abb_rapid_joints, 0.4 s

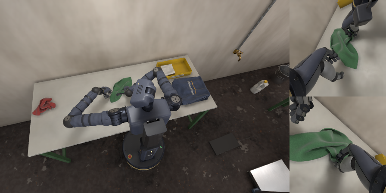R joints 88 -1 -115 105 44 -84 120, 441 86 825, 4 0 -100, 100 -3 4, 1, tips 15 41 123, 20 57 125, 5 57 125, -13 52 122, -28 55 109. L joints 51 79 -62 125 77 -51 2, 429 268 888, -3 3 -100, -73 68 5, 45, tips 15 -16 124, 21 -76 125, 4 -77 125, -13 -77 122, -28 -80 109. Torso joints 661. Base. Camera -368 184 2170, 47 -18 -87, -28 -96 5
T_ROB_R: MoveAbsJ [87.5,-0.8,-114.5,105.2,43.7,-84.4,119.8], vmax, fine, tool0;
T_ROB_R: g_MoveTo 1.3;
T_ROB_R: Set_thumb [15.1,40.9,123.4];
T_ROB_R: Set_index [20.3,57.1,125.3];
T_ROB_R: Set_middle [4.5,57.3,124.6];
T_ROB_R: Set_ring [-12.6,51.7,122.0];
T_ROB_R: Set_little [-28.0,54.5,109.2];
T_ROB_L: MoveAbsJ [50.5,79.5,-61.9,125.3,76.8,-50.8,2.2], vmax, fine, tool0;
T_ROB_L: g_MoveTo 45.4;
T_ROB_L: Set_thumb [14.7,-16.4,124.4];
T_ROB_L: Set_index [21.2,-76.4,125.3];
T_ROB_L: Set_middle [3.9,-77.1,125.4];
T_ROB_L: Set_ring [-12.9,-77.4,121.9];
T_ROB_L: Set_little [-27.9,-79.8,108.9];
Set_torso [660.8];
Set_base [0.0,0.0,0.0];

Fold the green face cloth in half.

T_ROB_R: MoveAbsJ [91.0,1.3,-113.5,108.8,45.6,-83.8,118.2], vmax, fine, tool0;
T_ROB_R: g_MoveTo 0.0;
T_ROB_R: Set_thumb [17.2,55.6,117.5];
T_ROB_R: Set_index [20.0,47.8,121.3];
T_ROB_R: Set_middle [3.8,53.8,123.7];
T_ROB_R: Set_ring [-12.6,51.5,122.0];
T_ROB_L: MoveAbsJ [50.3,79.4,-61.6,125.2,76.8,-50.9,2.2], vmax, fine, tool0;
T_ROB_L: g_MoveTo 45.5;
T_ROB_L: Set_thumb [14.5,-15.8,124.3];
T_ROB_L: Set_index [21.2,-77.1,125.3];
T_ROB_L: Set_middle [3.9,-77.8,125.5];
T_ROB_L: Set_ring [-12.9,-78.1,121.8];
T_ROB_L: Set_little [-27.9,-80.4,109.0];
Set_base [0.1,0.0,0.0];
